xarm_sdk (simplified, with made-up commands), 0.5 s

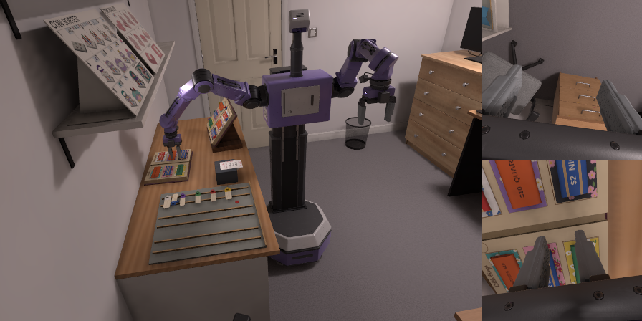R 45 -689 78, 0 -1 -100, 6 100 -1, 34. L 589 139 410, 0 0 -100, 0 100 0, 94. Base. Camera 1563 -453 884, -86 7 -51, 13 99 -8
right.set_servo_cartesian([45.1, -689.3, 78.2, -179.5, -0.2, 176.6])
right.set_gripper_position(303)
left.set_servo_cartesian([589.1, 138.6, 410.2, 180.0, 0.0, -180.0])
left.set_gripper_position(850)
base.move(0.0, 0.0, 0.0)

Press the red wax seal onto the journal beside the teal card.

right.set_servo_cartesian([169.8, -636.6, 77.8, -180.1, -0.1, 177.1])
left.set_servo_cartesian([588.7, 138.6, 410.3, 180.0, 0.0, -180.0])
